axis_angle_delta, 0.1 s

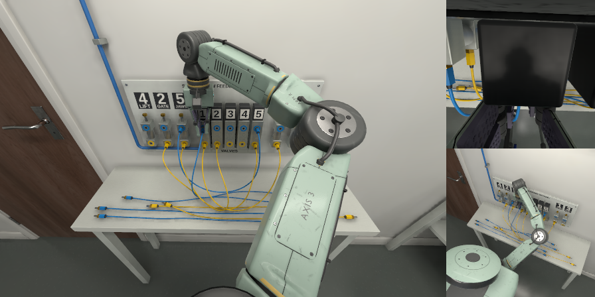R 743 71 256, 3 0 -100, 2 -100 0, 12. Base. Head 0 38. Camera 243 0 560, 79 0 -61, 0 -100 0

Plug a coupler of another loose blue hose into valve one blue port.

position: -0.3 0.0 0.0; rotation: 0.00 1.00 0.04 0.5; gripper: 2.3
base: 0.0 0.0 0.0
